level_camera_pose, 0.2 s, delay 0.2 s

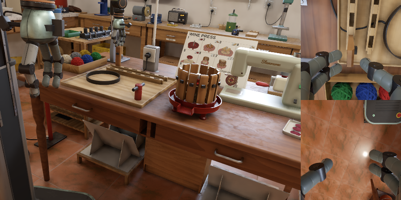R -208 191 469, -1 100 -9, 6 9 99, 54, tips 0 -36 145, 12 35 146, -12 35 146. L -173 297 1479, 0 100 0, -45 0 -89, 26, tips 0 22 146, 12 -21 147, -12 -21 147. Base. Camera 470, 3 41 91, 100 -8 0
R448548367499600491506509599054t500500500i500500500m500500500 L457574620500600500455500411026t500500500i500500500m500500500 B500500500

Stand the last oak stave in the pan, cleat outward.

R448548367499600491506509599055 L457580620499600500455500411012t500493500i500507500m500509500
